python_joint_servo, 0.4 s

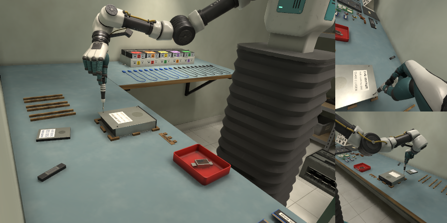R joints 38 33 60 66 -82 -56, 556 -400 963, 3 15 -99, 73 68 12, 2, tips 22 36 125, 15 62 125, 6 43 66, -9 41 58, -20 38 54. Torso joints 456. Base. Camera 968 363 1226, -65 -65 -40, -73 67 9
arm.servo_j([0.657, 0.579, 1.054, 1.152, -1.426, -0.986])
arm.gripper.move(0.002)
arm.move_thumb(0.022, 0.036, 0.125)
arm.move_index(0.015, 0.062, 0.125)
arm.move_middle(0.006, 0.043, 0.066)
arm.move_ring(-0.009, 0.041, 0.058)
arm.move_little(-0.020, 0.038, 0.054)
torso.move(0.456)
base.move(0.000, 0.000, 0.000)

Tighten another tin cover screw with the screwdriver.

arm.servo_j([0.657, 0.577, 1.045, 1.151, -1.421, -0.993])
arm.gripper.move(0.000)
arm.move_thumb(0.021, 0.048, 0.121)
arm.move_index(0.017, 0.050, 0.122)
arm.move_ring(-0.010, 0.041, 0.058)
arm.move_little(-0.020, 0.039, 0.054)
